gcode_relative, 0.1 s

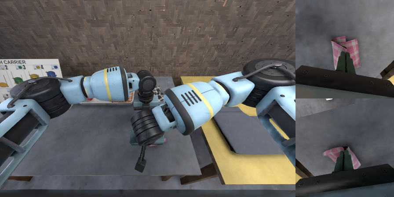R 360 4 871, 19 0 -98, -3 100 0, 2. L 482 8 873, -16 -1 -99, 3 -100 0, 2. Base. Head 0 46. Camera 197 0 1307, 70 0 -72, 0 -100 0

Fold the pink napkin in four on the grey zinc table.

T1 G91 G1 X-4.5 Y2.6 Z-4.4 A0.0 B0.0 C0.0 S0.0
T2 G91 G1 X-4.1 Y2.8 Z-4.8 A0.0 B0.0 C0.0 S0.0
